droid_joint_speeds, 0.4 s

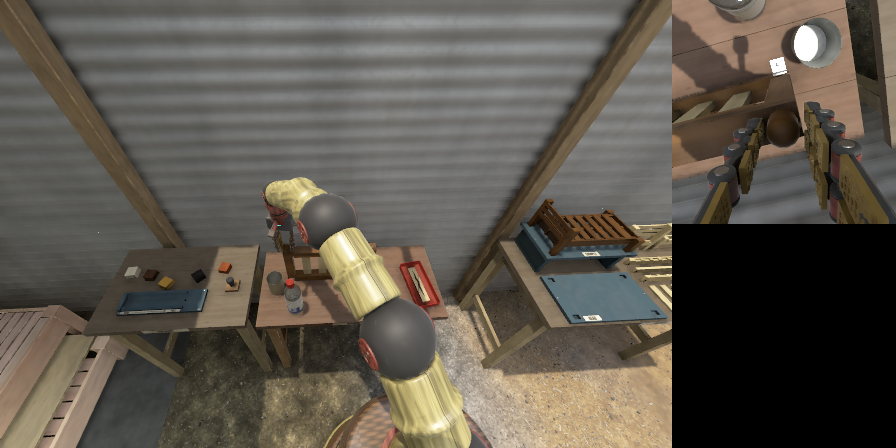R joints -21 51 16 58 0 55 38, 751 275 234, 1 1 -100, 30 95 1, 37. Torso joints 261. Camera 61 183 1082, 67 -11 -73, -15 -99 0

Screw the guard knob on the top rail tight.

[0.00, 0.01, 0.00, -0.02, 0.00, 0.02, -2.09, 0.72, 0.000]
